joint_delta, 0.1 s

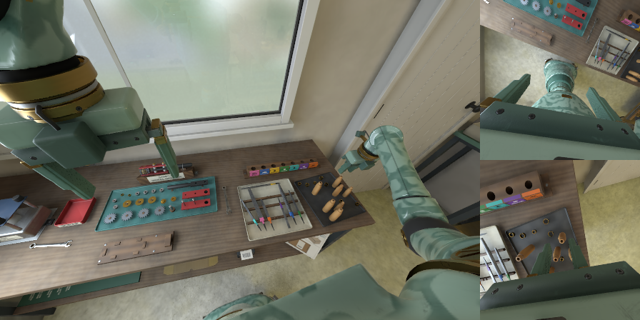R joints 17 42 21 81 78 -117 26, 430 -586 827, 19 -2 -98, -14 -99 -1, 34. L joints 145 29 -105 120 158 -95 111, 339 86 1156, 1 -1 -100, 0 -100 1, 110. Torso joints 313. Base. Camera 152 -25 1349, 65 -21 -73, -30 -95 0

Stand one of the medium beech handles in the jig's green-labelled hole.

R494493499489479528478500
